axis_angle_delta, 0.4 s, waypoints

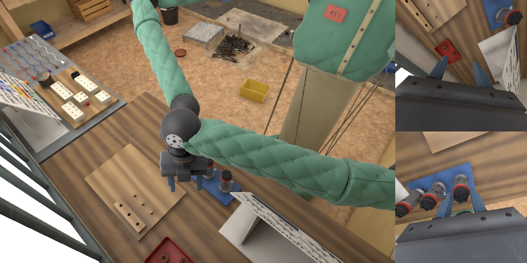R 674 -261 143, 0 0 -100, -14 -99 -1, 41. L 847 -123 281, 16 9 -98, -66 75 -4, 60. Base. Camera 1029 100 888, -45 -41 -79, -62 78 -5

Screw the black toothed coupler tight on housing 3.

right position: 0.0 -0.1 0.0; rotation: 0.00 0.00 1.00 43.1; gripper: 0.1
left position: 0.0 0.0 0.0
base: 0.0 0.0 0.0
